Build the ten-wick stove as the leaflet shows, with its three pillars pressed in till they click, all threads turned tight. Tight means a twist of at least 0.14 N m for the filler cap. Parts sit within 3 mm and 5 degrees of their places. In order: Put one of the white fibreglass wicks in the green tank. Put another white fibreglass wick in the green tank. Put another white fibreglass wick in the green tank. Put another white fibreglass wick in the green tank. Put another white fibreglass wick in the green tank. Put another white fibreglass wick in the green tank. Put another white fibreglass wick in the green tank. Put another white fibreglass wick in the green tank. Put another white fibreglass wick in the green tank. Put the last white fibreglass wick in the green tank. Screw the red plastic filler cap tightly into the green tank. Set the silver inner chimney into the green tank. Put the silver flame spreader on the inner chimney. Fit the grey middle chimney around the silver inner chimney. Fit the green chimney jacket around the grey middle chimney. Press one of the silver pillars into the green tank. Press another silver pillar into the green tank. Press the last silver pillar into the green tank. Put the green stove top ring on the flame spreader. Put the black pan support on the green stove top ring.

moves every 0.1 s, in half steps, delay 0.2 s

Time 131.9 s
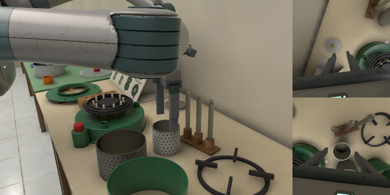C522 R510595437500600500527500404111e497518353 L517588515500600500465499406044e450487557

L545590540501466498500
L529598528501482498500
L512584514
L505560506501498498500
L500534503
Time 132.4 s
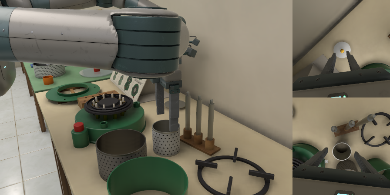C522 R510595437500600500527500404111e497518353 L526604523499600499493499400044e454502554

L499516502
hold
L498502499
Le505500489
hold
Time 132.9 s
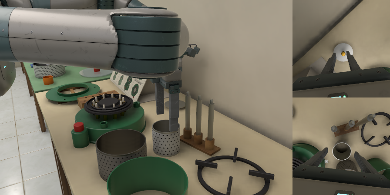C522 R510595437500600500527500404111e497518353 L526609523500600500493500400044e455505554

hold
hold
hold
R495510496
R493522492501498498500
R491538491
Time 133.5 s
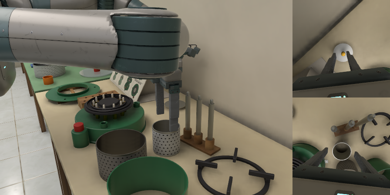C522 R510595437500600500527500404111e497518353 L526609523500600500493500400044e455504553

R495544494
R495542496500500500500
R497534500
R497520500
R497510500
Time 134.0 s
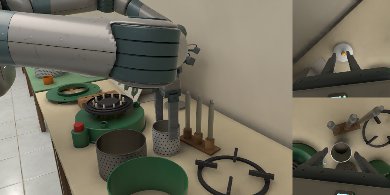C522 R510602435500600500528500404111e496523352 L526609523500600500493500400044e455504553

hold
R498498499500500500468
hold
R499498502
R499498502
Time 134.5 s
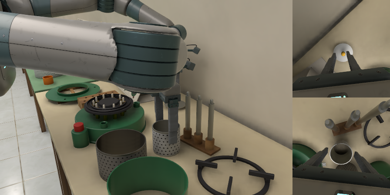C522 R509604435500600500528500404084e496524352 L526609523500600500493500400044e455504553

R499494502
R497476500
R496452502
R487418508
R474392518
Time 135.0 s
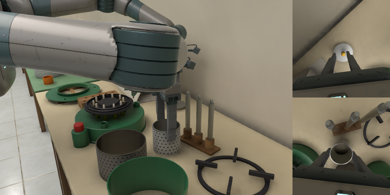C522 R510602436500600500528500404084e496522352 L526609523500600500493500400044e455504553

R456382537
R436388555e515438551 Le502508497
R417410570e519446573
R404430584
R395448589
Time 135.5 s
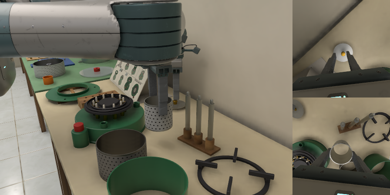C522 R501581443500600500528500404084e498511358 L526609523500600500493500400044e455504553

R390458593500500500500
R389464595
R387466594
R387466594e501470627
R388468592
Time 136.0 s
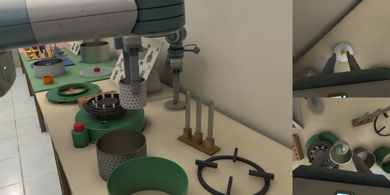C522 R480572462501600500527499404084e502505380 L526609523500600500493500400044e455504553

R398482586
R413498572
R439514550
R464522529
R485520511
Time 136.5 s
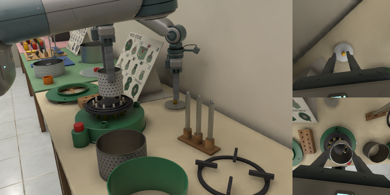C522 R461570478501600499527499404084e500501404 L526609523500600500493500400044e455504553

hold
R496504499
hold
hold
hold
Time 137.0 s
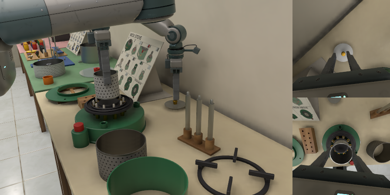C522 R459572480500600500527500404084e500503406 L526609523500600500493500400044e455504553

hold
hold
hold
R501498496
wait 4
R499508502
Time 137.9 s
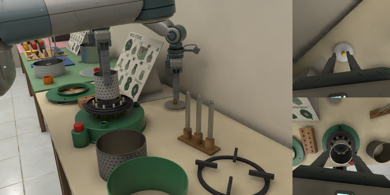C522 R459573479500600500527500404084e500503406 L526609523500600500493500400044e455504553

R500518503499500502500
R500528503
R500530500
R500530500
R498526499
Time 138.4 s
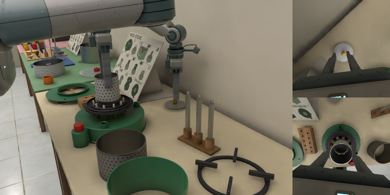C522 R460576480499600499527499404084e500506406 L526609523500600500493500400044e455504553

R498520499
R498514499
hold
hold
hold
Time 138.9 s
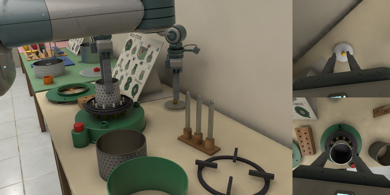C522 R460581480499600499527500404085e500509406 L526609523500600500493500400044e455504553

R498502499500500500515 L491510491e500524503
L489522485e499536504
L488532486
L493532492
L496524495
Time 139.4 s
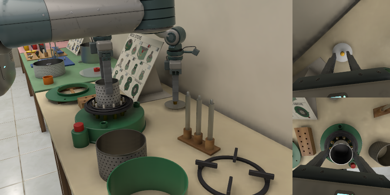C522 R460581480500600500527500404099e500509406 L525612522500600500493500400044e455506554

hold
hold
L497500498500500500468
hold
hold
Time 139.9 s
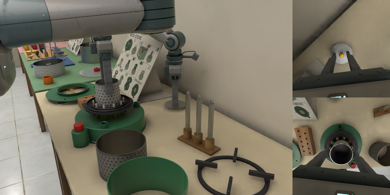C522 R460581480499600499527500404099e500509406 L525615521500600500493500400024e455510554

L497498500
L497494500
L498476499
R498494499 L498452499
R497476498 L498414499
R498452496 L497384498e491434506
R499422492500498500500 L489364492e484418508
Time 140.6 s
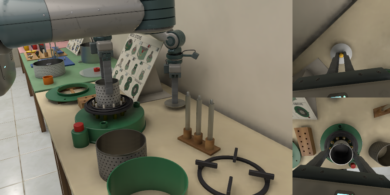C522 R460581480499600499527500404099e500508406 L525612521500600500493500400019e454507555

R503404482500496500500 L477358484e477412511
R513418455500492500500 L454366471e472412514
R523448428500490500460 L435378460
R533484398500486500460 L413398446
R539510378500484500460e508516363 L398418433
